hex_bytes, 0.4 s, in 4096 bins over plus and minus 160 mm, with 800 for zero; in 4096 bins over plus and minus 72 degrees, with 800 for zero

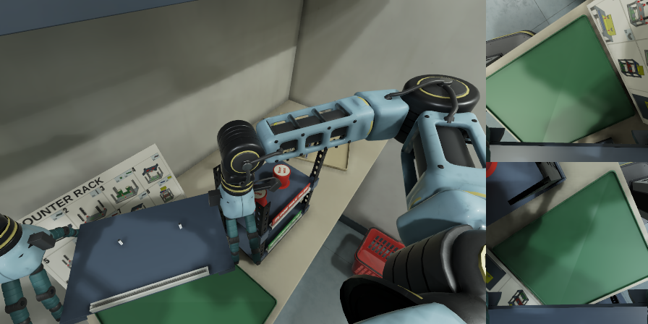R -20 452 264, -7 100 -2, 31 0 -95, 112, tips 19 -92 115, 19 95 112, -19 77 125, -19 -78 126. L -350 452 159, 7 100 2, -30 0 95, 112, tips 19 92 115, 19 -92 115, -19 -76 127, -19 79 124. Base. Head -32 44. Camera 1613, 0 70 72, 100 0 0

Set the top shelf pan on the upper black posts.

8E67856497F57F97AC0008008008008008008008008008008008008006C679A6747FB80B7A4000800800800800800800800800800800800800800800800800800
